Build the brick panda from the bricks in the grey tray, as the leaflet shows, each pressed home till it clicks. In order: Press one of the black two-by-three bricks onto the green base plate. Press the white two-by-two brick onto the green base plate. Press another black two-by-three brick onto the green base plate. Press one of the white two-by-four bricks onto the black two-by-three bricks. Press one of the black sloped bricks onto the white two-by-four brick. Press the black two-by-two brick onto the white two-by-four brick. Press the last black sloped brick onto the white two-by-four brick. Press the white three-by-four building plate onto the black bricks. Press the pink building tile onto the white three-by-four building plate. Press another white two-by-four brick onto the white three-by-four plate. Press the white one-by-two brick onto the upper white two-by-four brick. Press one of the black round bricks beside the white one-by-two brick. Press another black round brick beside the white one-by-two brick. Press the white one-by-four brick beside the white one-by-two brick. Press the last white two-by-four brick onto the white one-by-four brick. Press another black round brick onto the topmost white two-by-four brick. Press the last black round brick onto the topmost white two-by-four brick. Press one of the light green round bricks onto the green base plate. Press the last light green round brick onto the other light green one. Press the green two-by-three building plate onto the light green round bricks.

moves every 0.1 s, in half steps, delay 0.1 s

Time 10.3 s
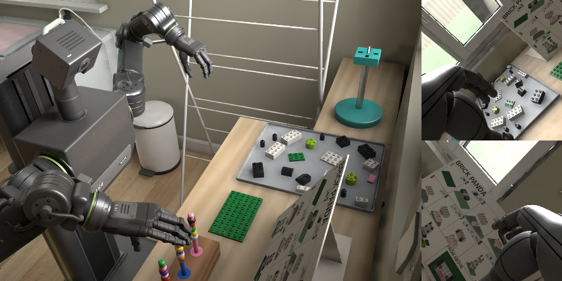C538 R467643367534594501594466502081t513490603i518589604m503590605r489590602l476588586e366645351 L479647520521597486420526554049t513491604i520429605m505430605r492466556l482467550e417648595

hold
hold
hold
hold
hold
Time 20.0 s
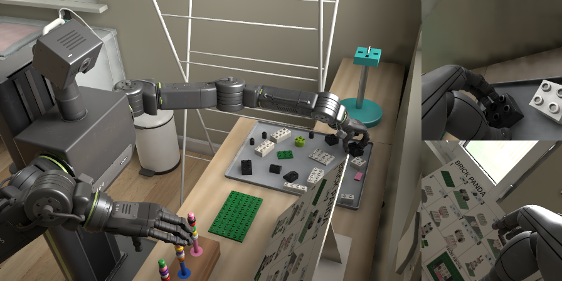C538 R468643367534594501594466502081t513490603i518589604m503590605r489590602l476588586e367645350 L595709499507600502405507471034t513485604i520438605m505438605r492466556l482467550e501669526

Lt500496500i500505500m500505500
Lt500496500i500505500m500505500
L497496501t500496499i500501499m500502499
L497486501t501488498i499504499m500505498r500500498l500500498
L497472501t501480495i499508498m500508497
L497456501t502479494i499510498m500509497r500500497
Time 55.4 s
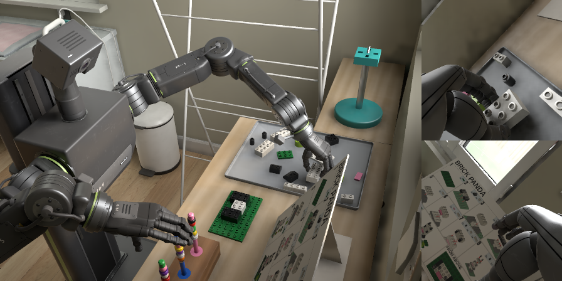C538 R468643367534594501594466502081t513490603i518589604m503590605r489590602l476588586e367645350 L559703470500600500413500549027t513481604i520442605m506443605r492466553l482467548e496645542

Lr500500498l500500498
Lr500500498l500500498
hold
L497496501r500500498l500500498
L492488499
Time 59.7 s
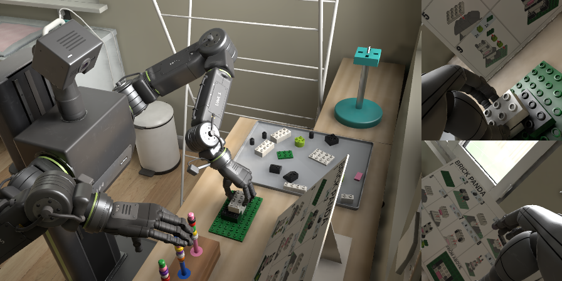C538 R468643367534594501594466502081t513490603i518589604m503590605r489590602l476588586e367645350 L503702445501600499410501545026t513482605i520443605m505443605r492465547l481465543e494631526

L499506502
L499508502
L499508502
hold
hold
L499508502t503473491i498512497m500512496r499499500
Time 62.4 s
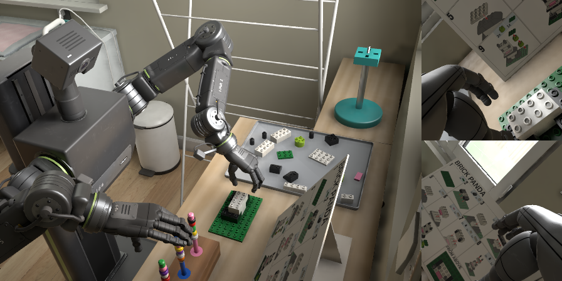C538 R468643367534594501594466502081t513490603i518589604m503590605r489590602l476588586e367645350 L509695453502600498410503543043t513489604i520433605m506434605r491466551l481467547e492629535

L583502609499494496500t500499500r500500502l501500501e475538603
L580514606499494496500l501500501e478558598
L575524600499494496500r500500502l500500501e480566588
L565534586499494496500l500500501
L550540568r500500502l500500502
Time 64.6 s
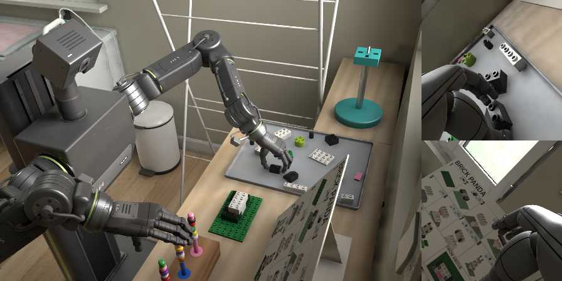C538 R468643367534594501594466502081t513490603i518589604m503590605r489590602l476588586e367645350 L532709482506600498408507538041t513487604i520434605m505434605r491466556l482467550e486648563

Lt500496500i500505500m500505500
Lt500496500i500504500m500505500
Lt500496500i500504500m500505500
Lt500501500i500505500m500501500
Lt500496499i500502500m500502499
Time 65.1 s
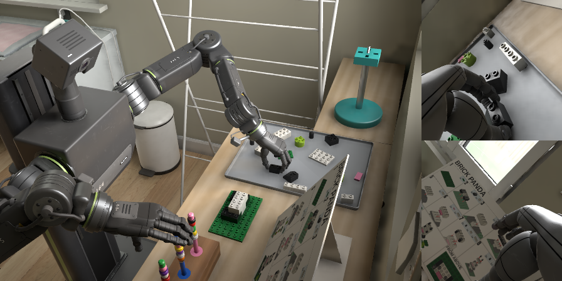C538 R468643367534594501594466502081t513490603i518589604m503590605r489590602l476588586e367645350 L532709483506600498408507538029t513482605i520440605m505441605r491466556l482467550e486648563

Lt500488497i499504499m500505498r500500498l500500498
Lt501481495i499506498m499508497l501500498
L498496499t501481495i499507498r500500497
L498486499i499509498m499509497l501499498
L500470500m500509497r500500498l501500498
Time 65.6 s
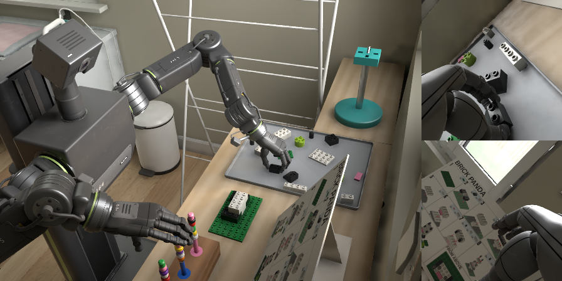C538 R468643367534594501594466502081t513490603i518589604m503590605r489590602l476588586e367645350 L532709483506600498408507538027t513481604i520441605m505441605r491466554l482467549e486648563

L499456502t502483496r500500498
L499450502r500500498l500500498
L497464501
L497480501r500500498l500500498
hold
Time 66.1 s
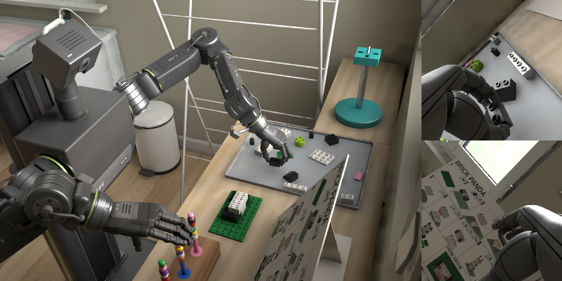C538 R468643367534594501594466502081t513490603i518589604m503590605r489590602l476588586e367645350 L532702482506600497408507538027t513481604i520442605m505442605r492466551l482467546e485645564

Lr500499498l500499498
hold
L498496499
L497484497r500499499l500499499
L491468490
L471452469500502500500
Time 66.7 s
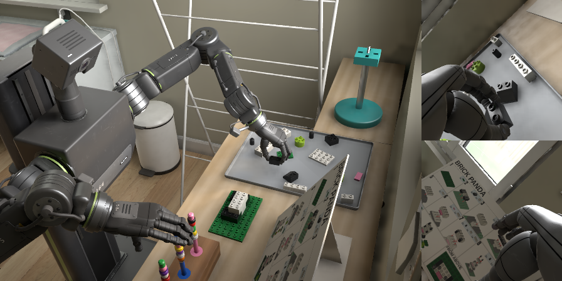C538 R468643367534594501594466502081t513490603i518589604m503590605r489590602l476588586e367645350 L532700482506600498408507538027t513481604i520442605m505442605r492465548l482465543e485645564

L448442444500504500500
L427446417499506502500e519448439
L415458403499506502500
L409476396499506502500
L408492398497506501500
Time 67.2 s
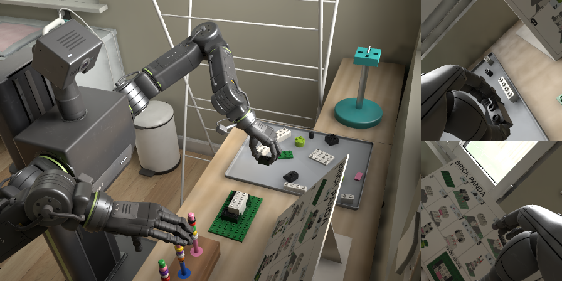C538 R468643367534594501594466502081t513490603i518589604m503590605r489590602l476588586e367645350 L521690470506600497409506540027t513481604i520442605m505442605r492464548l482465543e488637556

L419512410497506501500e525472405
L434526428497506501500e521484416
L458534456
L479534480
L493528495
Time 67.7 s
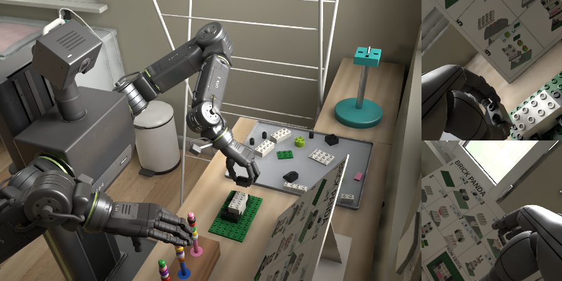C538 R468643367534594501594466502081t513490603i518589604m503590605r489590602l476588586e367645350 L506692452505600496410506543027t513481604i520442605m505442605r492464548l482465543e493631537

L497518501
L499510502
hold
hold
hold
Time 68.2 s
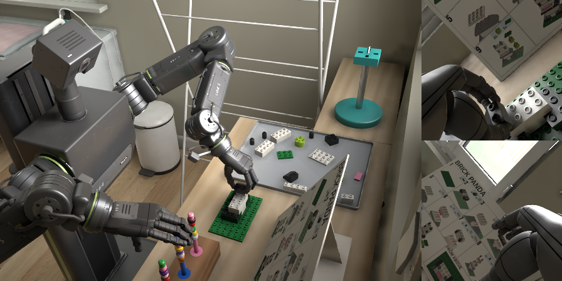C538 R468643367534594501594466502081t513490603i518589604m503590605r489590602l476588586e367645350 L505697451505600496410506544027t513481604i520442605m505442605r492464548l482465543e494633535

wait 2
L499500504
L499502504501500498500t500482496r500499499
L499504504
L499506502
L499506502
L499506502
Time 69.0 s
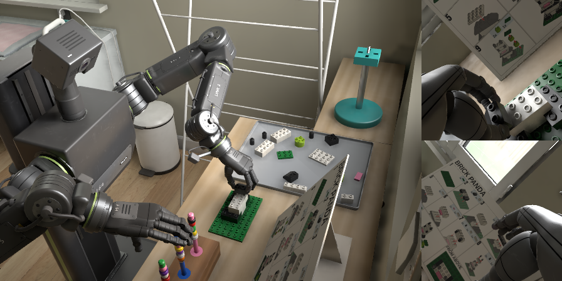C538 R468643367534594501594466502081t513490603i518589604m503590605r489590602l476588586e367645350 L505697451506600496410507544027t512481605i520442605m505442605r492464547l482465543e494634535

L499506502
L499508502
hold
hold
hold
L499506502t503474491i499512496m500512496
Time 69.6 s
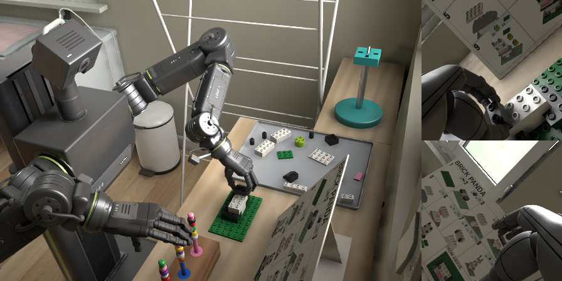C538 R468643367534594501594466502081t513490603i518589604m503590605r489590602l476588586e367645350 L505698451506600496410507544027t512481605i520442605m505442605r492464547l482465543e495634535

L499510502t504471490i499514496m500513496
L499514502t504470489i499515496m499515495
L500514500
hold
Li498515495
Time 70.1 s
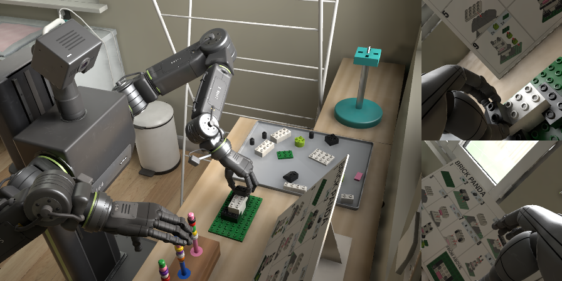C538 R467643367534594501594466502081t513490603i518589604m503590605r489590602l476588586e367645350 L505699451506600496410507544026t513480604i520442605m505442605r492464547l482465543e495635535

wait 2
L499506502t502484496i499508498m500507498
L499502502t500499500i500500501m500500501
Lt500501500i500499500m500499500
Lt500501500i500498500m500498500
Lt500501500i500498500m500498500
L497496501t500502500i500497500m500497500
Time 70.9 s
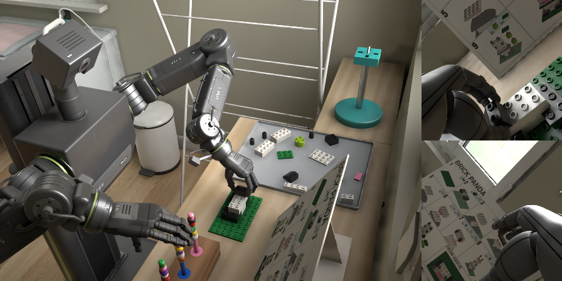C538 R468643367534594501594466502081t513490603i518589604m503590605r489590602l476588586e367645350 L505700451505600496410506544030t512483605i520441605m505441605r492464547l482465543e495635535

L497480501t500508500i500492500m500492500r500502502l500501503
L502464505500502500500t500510500i500490500m500490500r500501503
L521444520502506501500t500508500r500502506l501502505e481478536
L544436539504512501500t500503500r500500504l500500503e475484561
L574444562506520500500r500500502e471498583
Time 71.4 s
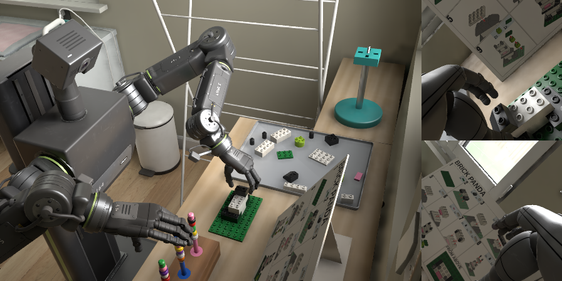C538 R468643367534594501594466502081t513490603i518589604m503590605r489590602l476588586e367645350 L506695452505600497411506545049t512492605i520431605m505431606r492465550l482466546e494633537

L594462577506526500500r500500502l500500501
L607480588509530499500l500500501
L610492591509532499500
L610500591510532497500r500500502l500500501
L610506591510532497500l501501502e487534544
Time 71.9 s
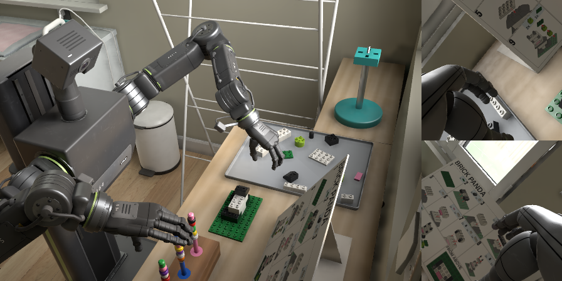C538 R468643367534594501594466502081t513490603i518589604m503590605r489590602l476588586e367645350 L523687465505600500419503559050t512492605i520429605m505429606r492466554l482466548e488637555

L610510591510532495500e491530531
L608512591510532495500e498528518
L608516591510532495500e504530508
L608518591511532493500e512530496
L608524591509532493500r500501500e518530485
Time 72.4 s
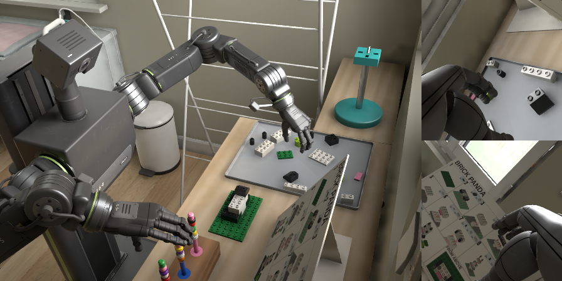C538 R468643367534594501594466502081t513490603i518589604m503590605r489590602l476588586e367645350 L549689486507600506437499578050t512492605i520429605m505429606r492466555l482467550e486644561

L606526590509534493500
L603532587509532493500
L598536583509532493500
L586540570509526493500
L569544558506520494500
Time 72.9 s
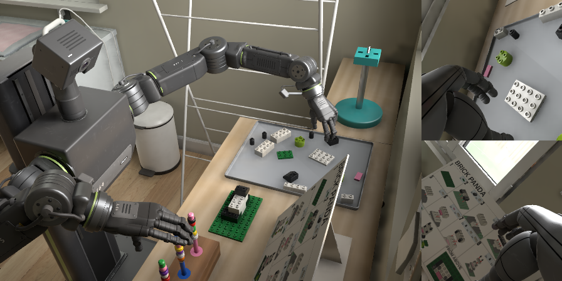C538 R468643367534594501594466502081t513490603i518589604m503590605r489590602l476588586e367645350 L572695505513599510457496590050t512492605i520429605m505429606r492467556l482467550e492651555

L541542533
L519536517503506497500
L505522504
hold
hold
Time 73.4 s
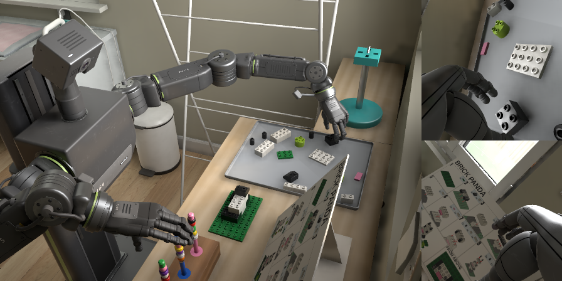C538 R468643367534594501594466502081t513490603i518589604m503590605r489590602l476588586e367645350 L581704513516598511465495594050t512492605i520429605m505429606r492467555l482467550e497658547

hold
hold
hold
L497510503t501496500i500505500m500505500
L497520503
L497526503t500496500m501505500
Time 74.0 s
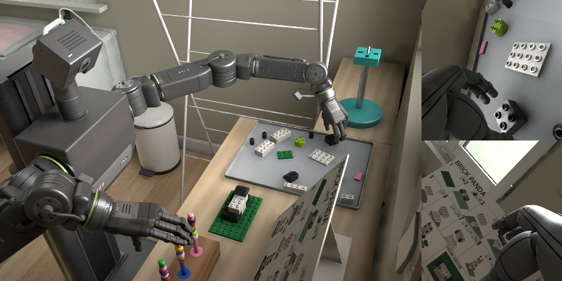C538 R468643367534594501594466502081t513490603i518589604m503590605r489590602l476588586e367645350 L581705513516598512465495594047t512491605i520431605m505431606r492467555l482467550e497658547

L497522503t500496500i500505500m501505500
L497514501t500496500i500505500m500506500
Lt500496500i500506500m500506500
Lt500496500i500506500m500506500
Lt500495500i500506500m500506500
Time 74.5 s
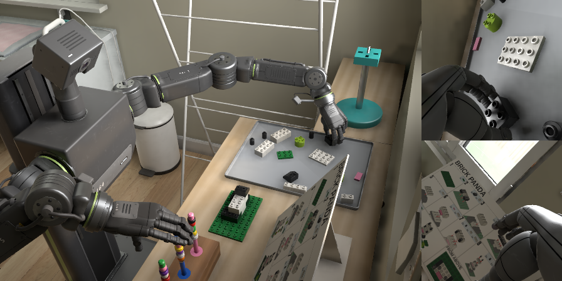C538 R468643367534594501594466502081t513490603i518589604m503590605r489590602l476588586e367645350 L581709513516598512465495594033t513485605i520439605m505440606r492467555l482467550e497660547

Lt500495500i500506500m500506500
Lt500498499i499502499m500501499
L497486501t501490498i499504499m500504498r500500499l500500499
L497472501t501481495i499507497m499507496r500500497l500500498
L497456501t502477494i499510497m499510496e502478494
L497450501l501500498e500474494
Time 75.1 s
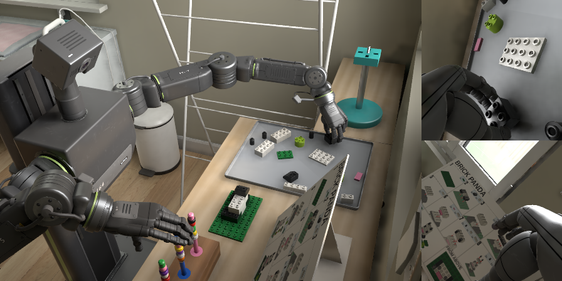C538 R468643367534594501594466502081t513490603i518589604m503590605r489590602l476588586e367645350 L581707513516598512465495594028t513483604i520443605m505443605r492467554l482467549e496659547

L498462499i499511497m500511496r500500498l501500498
L498478499r500500498
Lr500500498l500500498
L497498501
Lr500500498l500500498
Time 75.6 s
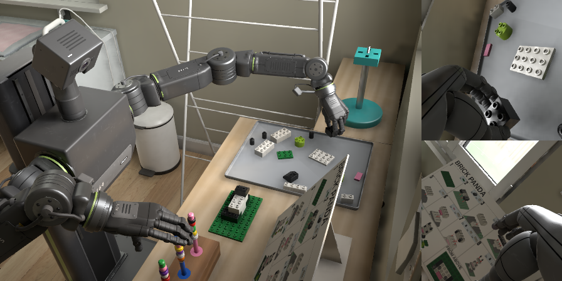C538 R468643367534594501594466502081t513490603i518589604m503590605r489590602l476588586e367645350 L581701513516598512465495594027t513482604i521443605m506443605r492467551l483467546e496656547

hold
L496496499
L493484495m499510497r500499498l500499499
L485470488500498500500
L462456470500490500500
L436448448500482500500
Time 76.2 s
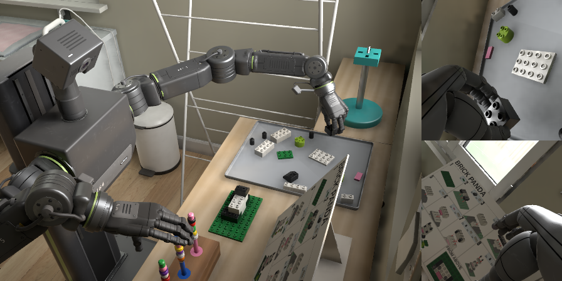C538 R468643367534594501594466502081t513490603i518589604m503590605r489590602l476588586e367645350 L580698512516598512464494593027t513482604i521443605m505443605r492466548l482466544e496655548

L413450427498474499500m500510496r499499499l500499499e463452557
L401456415497470501500
L394466408497470501500
L391472405499470502500
L389478404499470502500
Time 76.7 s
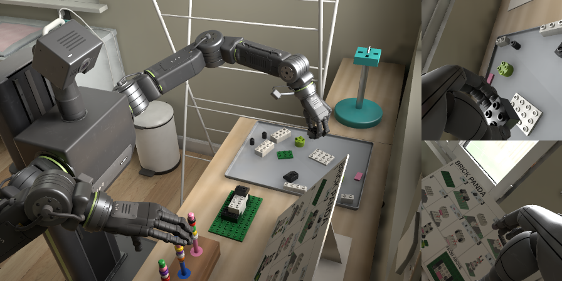C538 R468643367534594501594466502081t513490603i518589604m503590605r489590602l476588586e367645350 L562689496514598515447495585026t513482604i521443605m506444605r491465547l482465543e489646558

L389480404499468502500e495456483
L389484406497468501500e500452470
L391486407497468501500e504450457
L391492407497468501500e508450441
L391494405499468502500e510448427
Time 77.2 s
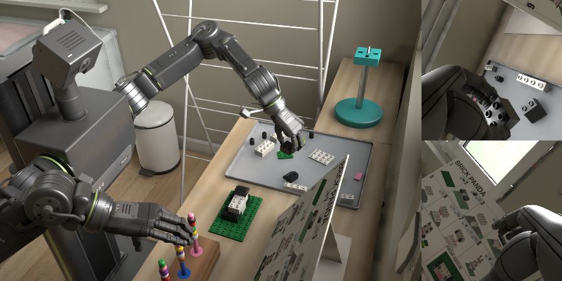C538 R468643367534594501594466502081t513490603i518589604m503590605r489590602l476588586e367645350 L541685478510598517431495572026t513482604i521443605m506444605r491465547l482465543e488636555

L391498407499468502500e511448413
L391498407499470502500e510450400
L391504407498470499500e505450389
L394508410498470499500e490440378
L407516421500474500500e486448383
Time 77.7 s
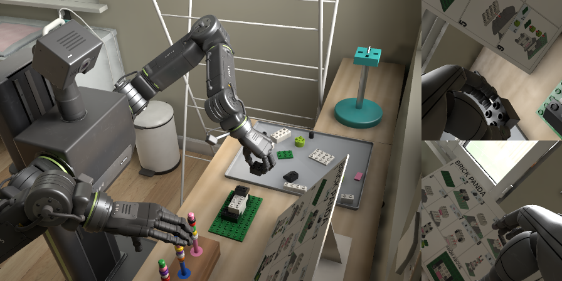C538 R468643367534594501594466502081t513490603i518589604m503590605r489590602l476588586e367645350 L515685455506598519415495552026t513482604i521443605m506444605r491465547l482465543e489625537

L424522438499480502500e479456397
L451528459e483472428
L475530481e487484457
L491524495
L499516502
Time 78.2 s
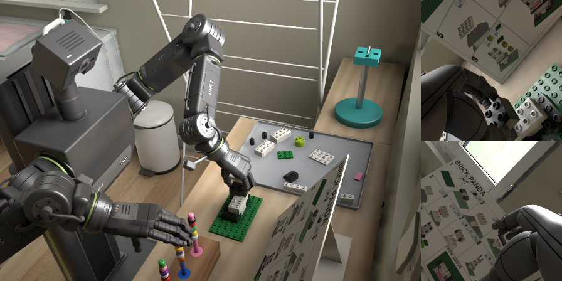C538 R468643367534594501594466502081t513490603i518589604m503590605r489590602l476588586e367645350 L503691444503598519410495543026t513482604i521443605m506444605r491465547l482465543e486616517

hold
hold
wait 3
Lt503478494r500499500
L499500504
hold
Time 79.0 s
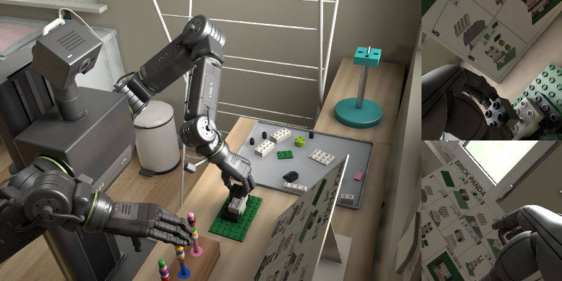C538 R468643367534594501594466502081t513490603i518589604m503590605r489590602l476588586e367645350 L503692445503598519410495543026t513482604i521443605m506444605r491465547l482465543e486617516

hold
hold
L501510504501500498500
L501520504501502496500
L500526506
L500524506
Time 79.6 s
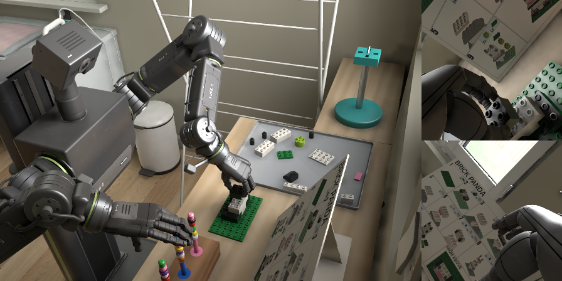C538 R468643367534594501594466502081t513490603i518589604m503590605r489590602l476588586e367645350 L503694445504598519410495543026t513482604i521443605m506444605r492464547l482465543e486617516

L501516504
L501510504
L499506502
L499506502
L499508502
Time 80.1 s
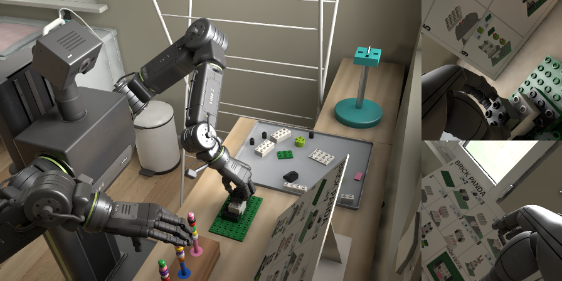C538 R468643367534594501594466502081t513490603i518589604m503590605r489590602l476588586e367645350 L503697445505598520410496544026t513482604i521443605m506444605r492464547l482465543e487619515

L499508502
L499506504
hold
hold
L499508504t503474492i498512497m499512496
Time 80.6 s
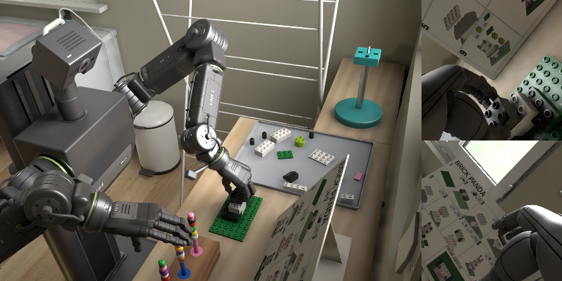C538 R468643367534594501594466502081t513490603i518589604m503590605r489590602l476588586e367645350 L503698445505598520410496544026t513482604i521443605m506444605r492464547l482465543e488619515

L499512504t505462484i497518494m499518492
L499516504t505461482i497520493m499519491
L501518504t505460481i497521492m498520490
hold
hold
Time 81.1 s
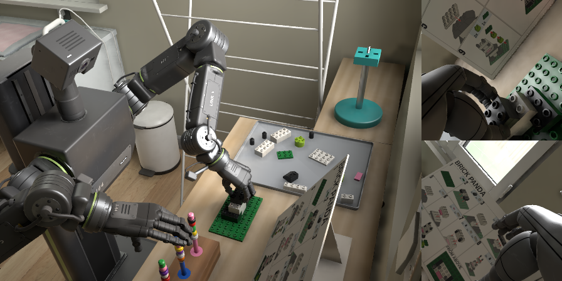C538 R467643367534594501594466502081t513490603i518589604m503590605r489590602l476588586e367645350 L503699445505598519410496544025t513482604i521444605m506444605r492464547l482465543e488620515

hold
L500512506
hold
Lt504468488i497515495m505516493
L500506506t501489498i499505499m502505499
L500502506t500501500i501500500m499500500
